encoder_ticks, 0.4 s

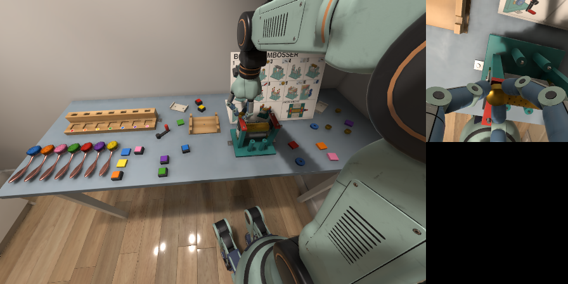R joints 7 -2 97 0 72 115, 421 -53 147, -1 -2 -100, -54 -84 2, 18, tips 0 -16 145, 15 6 146, -14 11 146. Torso joints 72. Base. Camera 77 185 507, 57 -20 -80, -34 -94 0
2130,2026,3154,2051,2866,3361,18,0,-16,145,15,6,146,-14,11,146,72,0,0,2048

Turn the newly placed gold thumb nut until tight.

2129,2025,3153,2051,2868,3367,19,0,-18,145,17,7,146,-15,12,146,72,0,0,2048
